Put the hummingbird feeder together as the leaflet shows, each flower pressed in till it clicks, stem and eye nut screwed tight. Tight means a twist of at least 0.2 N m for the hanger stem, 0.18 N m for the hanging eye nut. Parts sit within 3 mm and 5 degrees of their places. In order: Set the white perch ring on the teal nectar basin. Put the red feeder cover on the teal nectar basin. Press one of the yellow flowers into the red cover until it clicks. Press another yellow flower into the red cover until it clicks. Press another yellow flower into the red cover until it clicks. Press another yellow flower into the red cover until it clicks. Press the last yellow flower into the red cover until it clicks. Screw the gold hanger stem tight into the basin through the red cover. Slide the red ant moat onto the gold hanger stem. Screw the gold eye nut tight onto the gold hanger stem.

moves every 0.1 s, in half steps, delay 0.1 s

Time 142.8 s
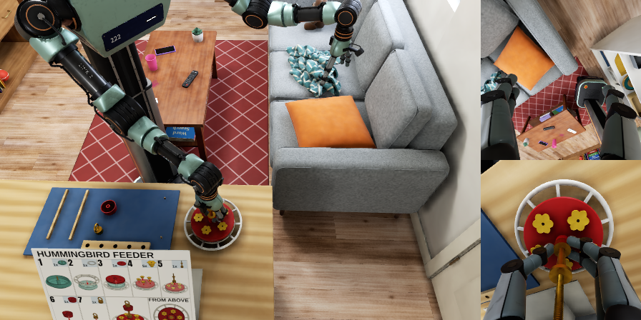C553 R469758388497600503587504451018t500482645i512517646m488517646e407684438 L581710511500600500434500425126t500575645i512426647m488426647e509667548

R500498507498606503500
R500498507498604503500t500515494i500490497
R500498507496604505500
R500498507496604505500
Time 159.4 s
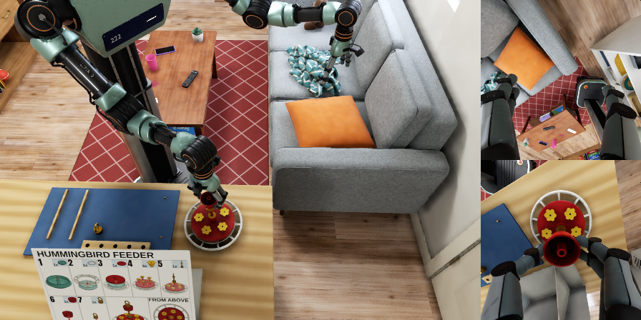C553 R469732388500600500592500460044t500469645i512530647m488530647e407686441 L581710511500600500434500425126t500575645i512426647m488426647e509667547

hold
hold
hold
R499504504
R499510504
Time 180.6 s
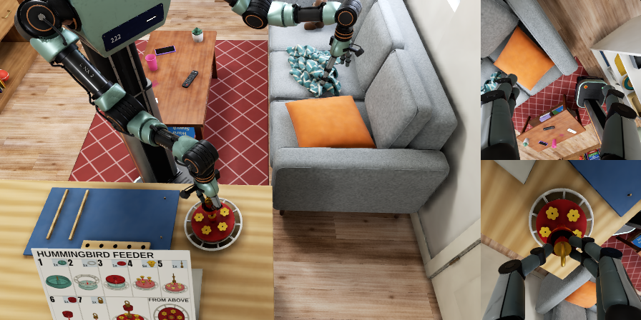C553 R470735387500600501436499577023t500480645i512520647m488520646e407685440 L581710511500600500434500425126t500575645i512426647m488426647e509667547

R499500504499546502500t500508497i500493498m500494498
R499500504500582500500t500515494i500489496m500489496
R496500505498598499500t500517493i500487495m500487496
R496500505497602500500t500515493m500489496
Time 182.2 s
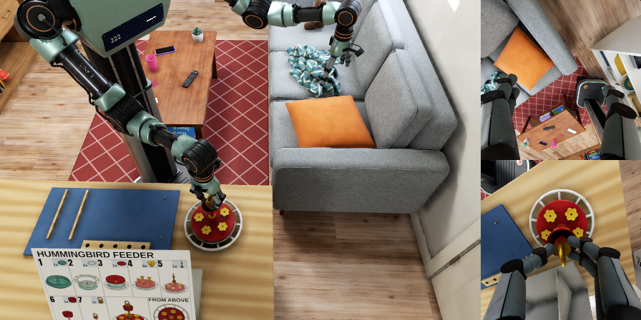C553 R469735388499600500586501450018t500482645i512517646m488517646e407686441 L581710511500600500433500425126t500575645i512426647m488426647e509667547

R501500508498604499500
R501500506498604499500
R502500504500604500500t500513495i500490497m500491497
R502500504500604500500t500510496i500492497m500493498
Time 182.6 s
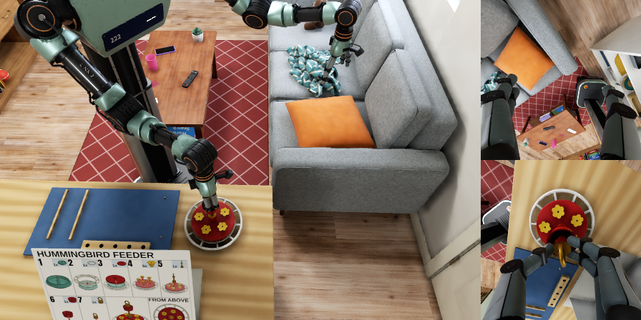C553 R470735389500600500526500403018t500482645i512517646m488517646e407686442 L581710511500600500434500425126t500575645i512426647m488426647e509667547

R502500504499606502500t500511496
R502500504499606502500t500513495i500490497m500491497
R500500503500604500500t500515494i500489496m500490497
R500500503498606499500t500516493i500488496m500489496
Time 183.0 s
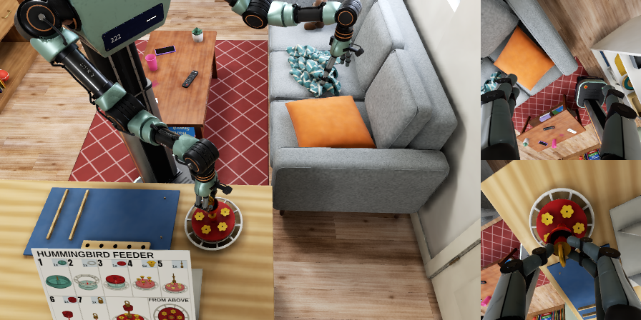C553 R470735389499600501450500413018t500482645i512517646m488517646e407686441 L581710511500600500434500425126t500575645i512426647m488426647e509667547

R500500503497604500500
R499502502499606502500
R498500503500606500500t500510496i500492497m500493498
R498500503500604500500t500512496i500491497m500492498
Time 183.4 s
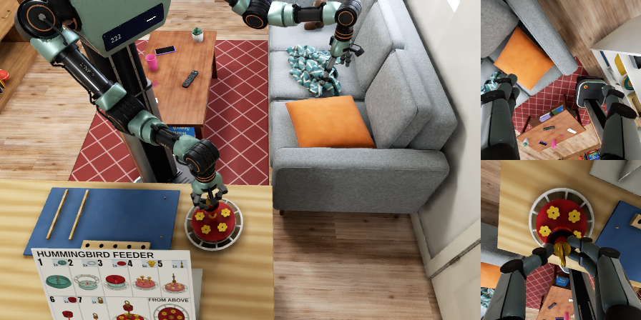C553 R471735388500600500404500474018t500482645i512517646m488517646e407685441 L581710511500600500433500425126t500575645i512426647m488426647e509667547

R498502503499604502500t500514495i500489497m500491497
R496500502499600502500t500511496i500492497m500493497
R496500502500562500500t500513495i500491497m500492497
Rt500514495i500490497m500491497
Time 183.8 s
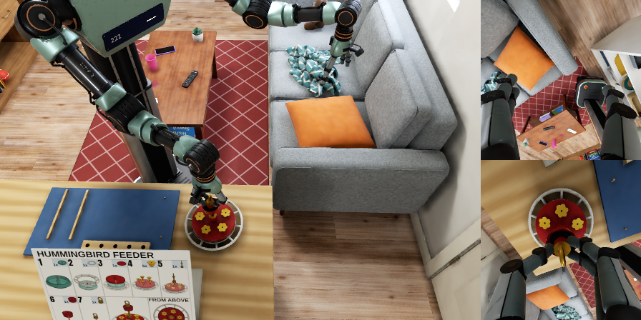C553 R471735388499600500410499544018t500482645i512517646m488517646e408685441 L581710511500600500433500425126t500575645i512426647m488426647e509667547

Rt500515494i500489496m500490497
hold
Rt500511496i500492497m500492498
Rt500504499i500497499m500497499
Rt500499500i500501500m500501500
Rt500498500i500502500m500502500
R498502506499492502500t500497500i500504500m500503500
R498502506500456500500m500503500
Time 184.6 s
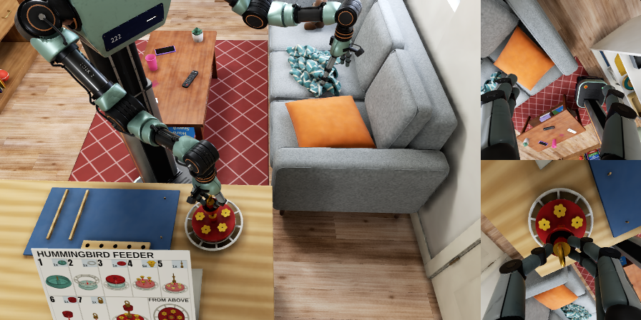C553 R470735388500600501412499548022t500480645i512518646m488518646e407685440 L581710511500600500433500425126t500575645i512426647m488426647e509667547

R500500507498416499500t500498500
R500500507498398499500
R500500510500394500500i500501500
R499500509500394500500i500501500m500501500
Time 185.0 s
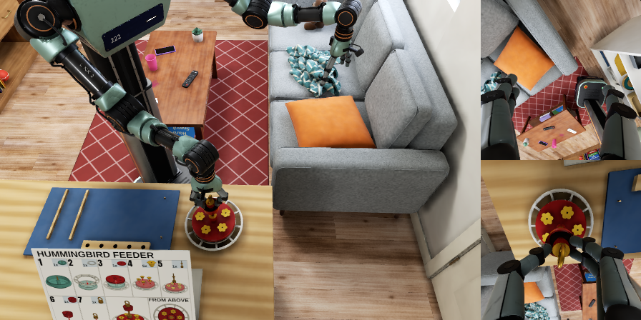C553 R470735388500600500400500499027t500477645i512522646m488521646e407686441 L581710511500600500433500425126t500575645i512426647m488426647e509667547

R497500508500392500500t500499500
R497500508500396500500i500501500m500501500
R498500506500396500500m500501500
R498500506500394500500
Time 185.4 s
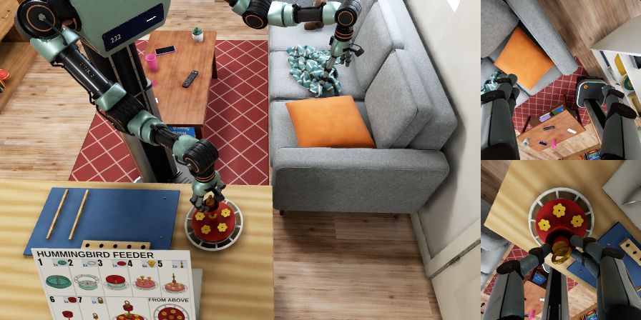C553 R470735388500600500430500428029t500476645i512522647m488522646e407686441 L581710511500600500434500425126t500575645i512426647m488426647e509667547

R498500506500394500500
R497500508500392500500
R496500505500392500500
R496500505500394500500
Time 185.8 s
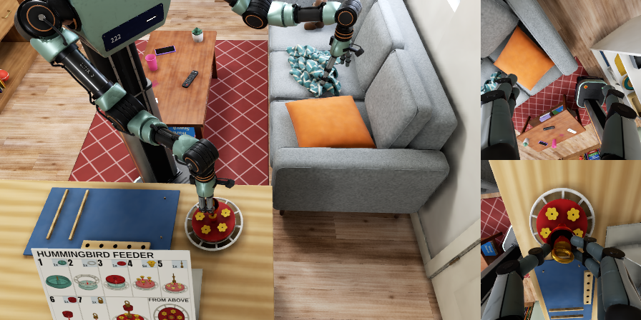C553 R470735389499600500502500400030t500476645i512523647m488523646e407686441 L581710511500600500434500425126t500575645i512426647m488426647e509667547

R498500503500396500500
R498500503500394500500
R498500503500394500500
R496500505500396500500
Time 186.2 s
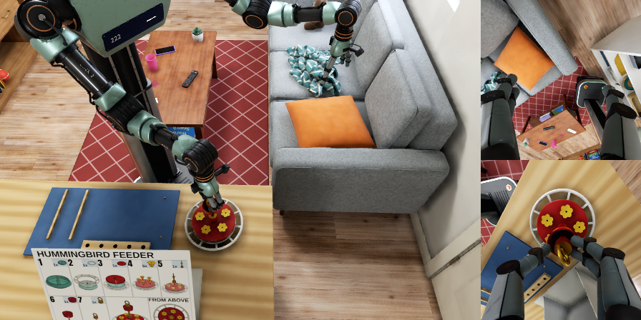C553 R470735388499600500573501431030t500476645i512523647m488523646e407686441 L581710511500600500434500425126t500575645i512426647m488426647e509667547

R498500503500392500500
R498500503500394500500
R499500502500396500500
R499500504500394500500
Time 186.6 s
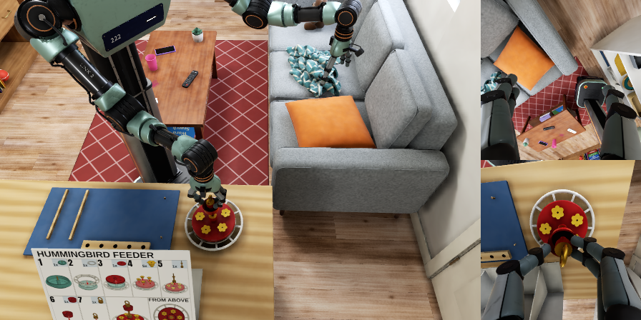C553 R469735388500600500600500502030t500476645i512523647m488523646e407686441 L581710511500600500433500425126t500575645i512426647m488426647e509667547

R500500503500394500500
R499500504500394500500
R499500504500394500500
R499500504500394500500
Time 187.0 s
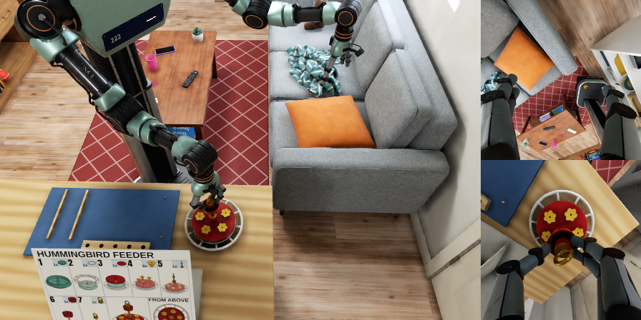C553 R469735388500600500569500572030t500476645i512523647m488523646e407686441 L581710511500600500433500425126t500575645i512426647m488426647e509667547

R502500504500394500500
R502500504500394500500
R501500506500396500500
R500500507500394500500
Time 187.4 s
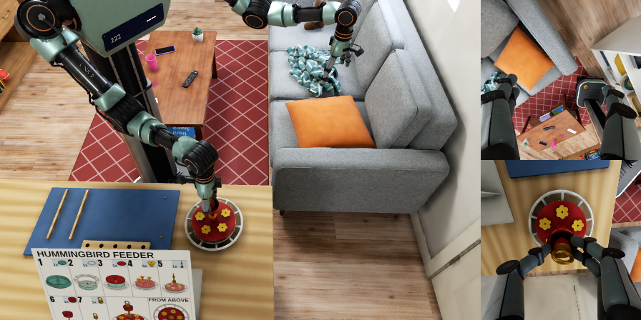C553 R470735387499600500497500600030t500476645i512523647m488523646e407685440 L581710511500600500433500425126t500575645i512426647m488426647e509667547

R500500507500402500500
R501500506500438500500
R499500504
hold
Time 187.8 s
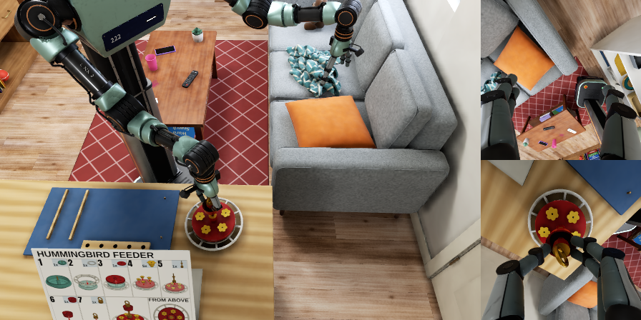C553 R470735388499600501437499577030t500476645i512523647m488523646e407685440 L581710511500600500433500425126t500575645i512426647m488426647e509667547

hold
hold
Rt500504500i500496500m500496500
R498500506498502499500t500505500i500495500m500495500
R498500506498504499500t500505500i500495500
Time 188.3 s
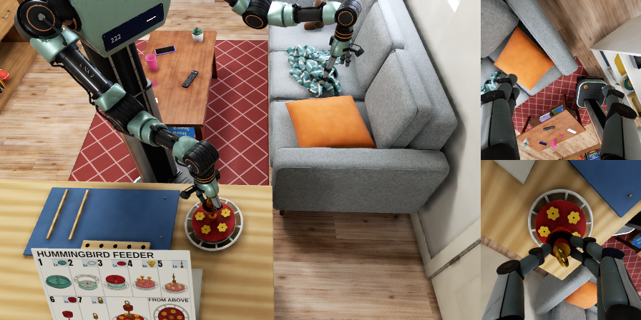C553 R470735387499600500436499577026t500478645i512521647m488521646e407685440 L581710511500600500434500425126t500575645i512426647m488426647e509667547

R498500506500510500500i500498500m500498500
R498500506500544500500t500511495i500492497m500492497
R496500505499582502500t500520491i500486494m500485494
R496500505499600502500t500521490i500486494m500484493
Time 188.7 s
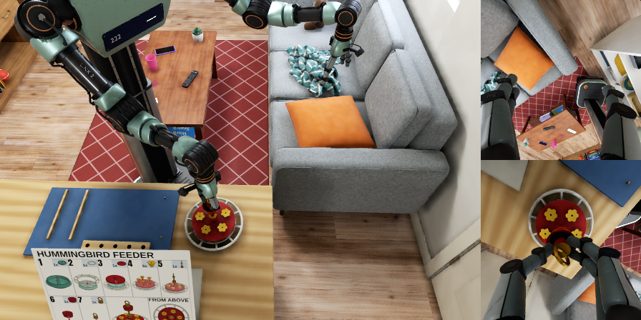C553 R470735387500600500457500590019t500481645i512517646m488518646e407686440 L581710511500600500434500425126t500575645i512426647m488426647e509667547

R496500505500602500500t500520491i500486495m500484494
R495500506498604499500t500520491m500484494
R495498506498606499500t500521491i500485495m500483494
R497500508500606500500t500520491
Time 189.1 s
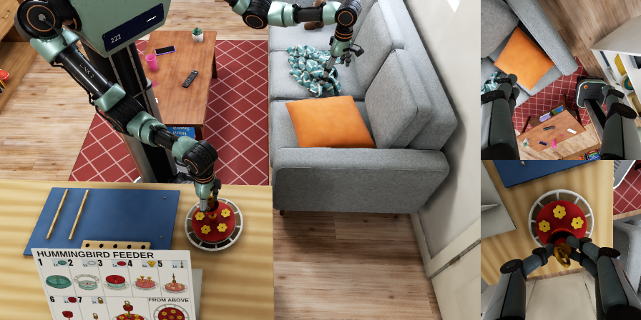C553 R470735387500600500532500595017t500483644i512516645m488518646e407686441 L581710511500600500433500425126t500575645i512426647m488426647e509667548

R498500506500604500500
R498500506499604502500i500487495m500484494
R497500508499606502500t500519492
R498500506499606502500t500518492m500485494
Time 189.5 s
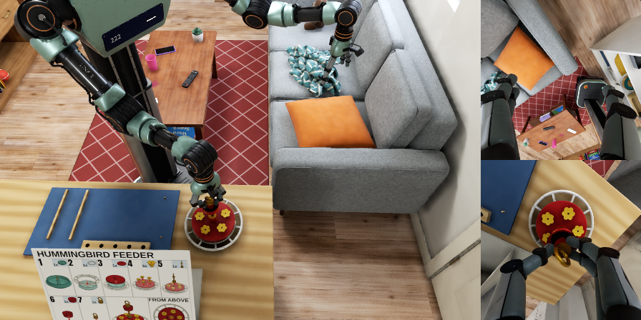C553 R469735388500600500589500545017t500483644i512516646m488518646e407686441 L581710511500600500434500425126t500575645i512426647m488426647e509667548

R498500506500606500500m500485495
R497500508498604499500t500517493i500488496
R498500506499604502500
R500500507499604502500
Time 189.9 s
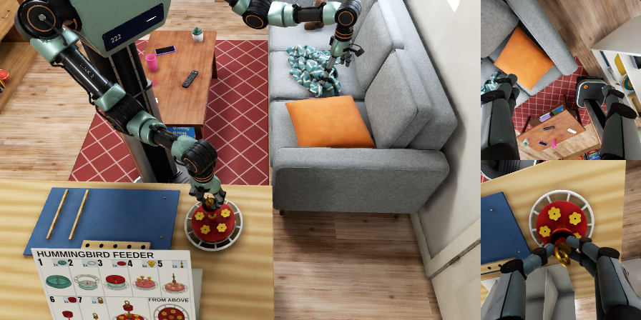C553 R470735388500600500595500468017t500483644i512516646m488518646e406686441 L581710511500600500434500425126t500575645i512426647m488426647e509667547

R500500507499604502500
R498500506500604500500t500516494i500489496m500486495
R498500506500606500500
R498500506500606500500t500515494m500487495
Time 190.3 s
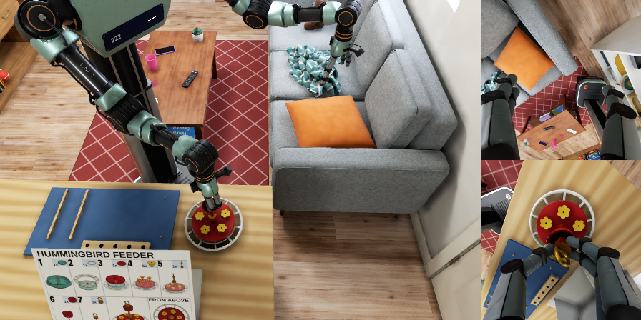C553 R470735388500600500544501410017t500482645i512516646m488518646e407686441 L581710511500600500433500425126t500575645i512426647m488426647e509667547

R500500507499602502500i500490496
R500500507499606502500t500514495m500488496
R500502507500604500500i500491497
R500502507500604500500t500513495
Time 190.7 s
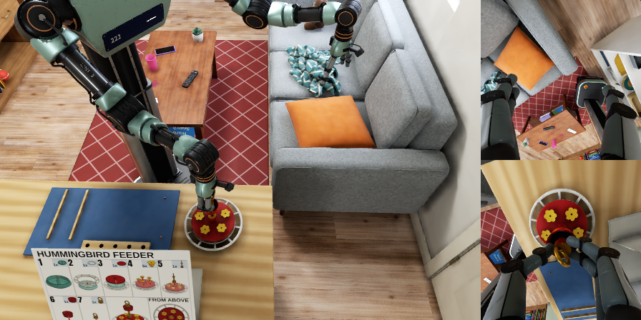C553 R470735388499600500468500405018t500482645i512516646m488518646e407686441 L581710511500600500433500425126t500575645i512426647m488426647e509667547

R500500507500604500500
R500500507499604502500t500512495m500489496
R501502506499604502500i500491497
R501502506500604500500i500492497
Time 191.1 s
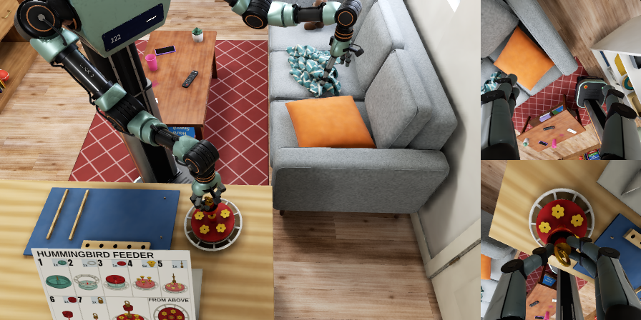C553 R470735388499600500411499455018t500482645i512517646m488518646e407686441 L581710511500600500433500425126t500575645i512426647m488426647e509667547

R500500507498604499500
R501500506498604499500
R501502506500598500500
R500502507500560500500t500513495i500490497m500488496
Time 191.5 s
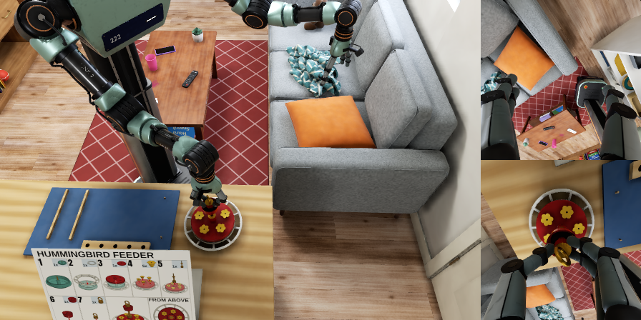C553 R470735387500600500405500531018t500483645i512517646m488518646e407686441 L581710511500600500434500425126t500575645i512426647m488426647e509667547

R500500507500522500500
hold
hold
Rt500510496i500492497m500491497
Rt500503499i500497499m500497499
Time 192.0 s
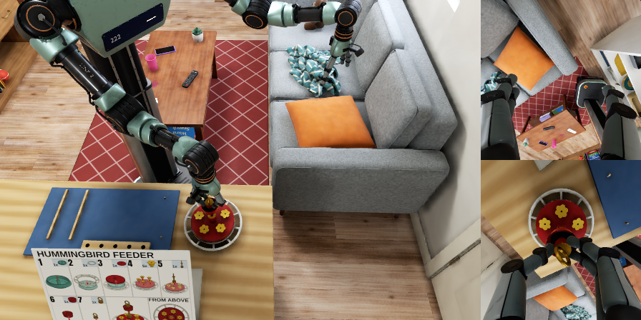C553 R470735387499600500412499548018t500482645i512517646m488518646e407685440 L581710511500600500433500425126t500575645i512426647m488426647e509667547

Rt500499500i500501500m500501500
R501500508500492500500t500498500i500502500m500502500
R501502508500452500500t500497500i500503500m500503500
R501500508500410500500t500497500i500503500m500503500
R501500508498390499500m500502500
